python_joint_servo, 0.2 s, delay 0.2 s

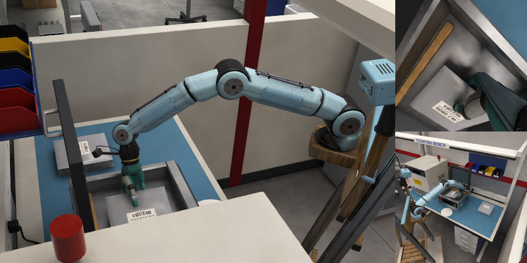R joints -31 65 1 61 27 64 60, 726 422 1021, -65 61 -45, 33 -31 -89, 18, tips 15 28 125, 21 62 125, 4 61 125, -12 61 122, -27 61 110. Torso joints 803. Camera 185 1244 2016, 31 -75 -58, -91 -41 5
arm.servo_j([-0.535, 1.133, 0.023, 1.071, 0.474, 1.113, 1.051])
arm.gripper.move(0.018)
arm.move_thumb(0.015, 0.028, 0.125)
arm.move_index(0.021, 0.062, 0.125)
arm.move_middle(0.004, 0.061, 0.125)
arm.move_ring(-0.012, 0.061, 0.122)
arm.move_little(-0.027, 0.061, 0.110)
torso.move(0.803)

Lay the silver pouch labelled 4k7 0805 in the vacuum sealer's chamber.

arm.servo_j([-0.666, 1.073, -0.112, 1.138, 0.355, 1.008, 1.164])
arm.gripper.move(0.039)
arm.move_thumb(0.015, 0.017, 0.123)
arm.move_index(0.021, 0.075, 0.125)
arm.move_middle(0.004, 0.074, 0.125)
arm.move_ring(-0.012, 0.075, 0.122)
arm.move_little(-0.027, 0.076, 0.109)
